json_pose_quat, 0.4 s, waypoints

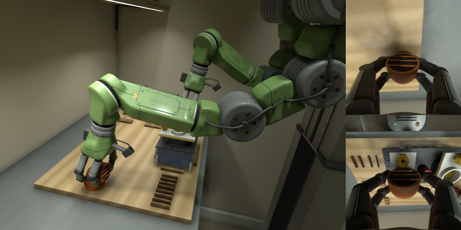R 353 -61 160, 17 3 -99, -2 100 3, 50, tips 20 -33 145, 18 34 146, -18 33 146, -18 -33 146. L 548 254 50, 18 -3 -98, 13 99 -1, 29, tips 19 22 145, 18 -23 146, -18 -23 145, -18 23 145. Base. Camera 277 735 473, 14 -91 -39, -98 -19 10
{"right": {"position": [0.353, -0.061, 0.160], "rotation": [0.083, -0.007, 0.996, 0.014], "gripper": 0.050, "thumb": [0.020, -0.033, 0.145], "index": [0.018, 0.034, 0.146], "middle": [-0.018, 0.033, 0.146], "ring": [-0.018, -0.033, 0.146]}, "left": {"position": [0.548, 0.254, 0.050], "rotation": [0.091, 0.067, 0.994, -0.009], "gripper": 0.029, "thumb": [0.019, 0.022, 0.145], "index": [0.018, -0.023, 0.146], "middle": [-0.018, -0.023, 0.145], "ring": [-0.018, 0.023, 0.145]}, "base": [0.000, 0.000, 0.000]}

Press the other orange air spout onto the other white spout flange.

{"right": {"position": [0.353, -0.062, 0.200], "rotation": [0.085, -0.007, 0.996, 0.010], "gripper": 0.060, "thumb": [0.018, -0.038, 0.146], "index": [0.018, 0.038, 0.146], "middle": [-0.018, 0.038, 0.146], "ring": [-0.018, -0.038, 0.147]}, "left": {"position": [0.544, 0.249, 0.072], "rotation": [0.087, 0.067, 0.994, -0.005], "gripper": 0.014, "thumb": [0.018, -0.009, 0.129], "index": [0.018, 0.022, 0.118], "middle": [-0.018, 0.021, 0.118], "ring": [-0.018, -0.021, 0.119]}}
